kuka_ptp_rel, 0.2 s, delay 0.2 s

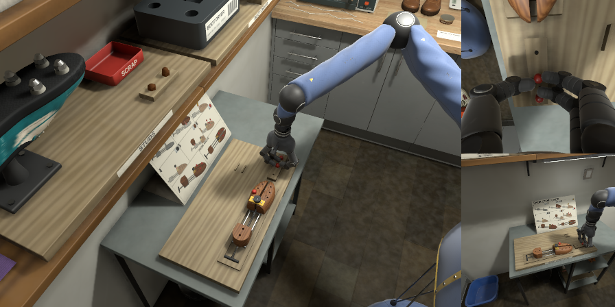R joints 117 38 -122 104 -71 16 161, 774 -252 46, 1 0 -100, 99 -14 1, 6, tips 0 -16 159, 15 15 161, -15 9 160. Torso joints 553. Base. Camera 536 659 1150, 29 -60 -74, -91 -41 -3

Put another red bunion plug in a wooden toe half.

PTP_REL {A1 1.04, A2 -0.15, A3 -0.68, A4 0.15, A5 0.25, A6 0.74, A7 0.10}
GRIP(0.0)
SET_thumb({thumb_x 0.0, thumb_y 1.9, thumb_z 0.2})
SET_middle({middle_x 0.0, middle_y -1.8, middle_z 0.1})
SET_torso({t1 -1.6})
